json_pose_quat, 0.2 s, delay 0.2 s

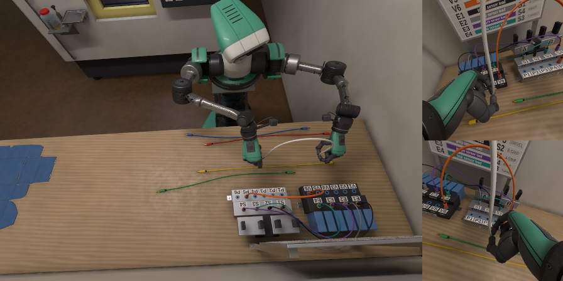R 655 58 160, 5 36 -93, 99 -14 0, 0, tips 18 37 107, 20 53 108, 7 46 63, -10 43 55, -22 42 51. L 649 313 163, 6 -37 -93, -99 -16 0, 0, tips 19 -37 107, 20 -53 109, 6 -45 62, -10 -43 56, -22 -42 51. Base. Camera 963 -133 1003, -45 -2 -89, 4 100 -5
{"right": {"position": [0.655, 0.058, 0.160], "rotation": [0.124, -0.740, -0.646, -0.140], "gripper": 0.000, "thumb": [0.018, 0.037, 0.107], "index": [0.020, 0.053, 0.108], "middle": [0.007, 0.046, 0.063], "ring": [-0.010, 0.043, 0.055], "little": [-0.022, 0.042, 0.051]}, "left": {"position": [0.649, 0.313, 0.163], "rotation": [0.125, 0.749, -0.634, 0.147], "gripper": 0.000, "thumb": [0.019, -0.037, 0.107], "index": [0.020, -0.053, 0.109], "middle": [0.006, -0.045, 0.062], "ring": [-0.010, -0.043, 0.056], "little": [-0.022, -0.042, 0.051]}, "base": [0.000, 0.000, 0.000]}

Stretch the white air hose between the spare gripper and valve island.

{"right": {"position": [0.656, 0.052, 0.161], "rotation": [0.125, -0.741, -0.645, -0.142], "thumb": [0.018, 0.050, 0.100], "index": [0.021, 0.042, 0.101], "middle": [0.007, 0.045, 0.062], "little": [-0.022, 0.042, 0.050]}, "left": {"position": [0.649, 0.308, 0.165], "rotation": [0.123, 0.748, -0.635, 0.145], "thumb": [0.019, -0.049, 0.100], "index": [0.021, -0.042, 0.102], "middle": [0.006, -0.044, 0.063], "little": [-0.021, -0.041, 0.052]}, "base": [0.000, 0.017, 0.002]}
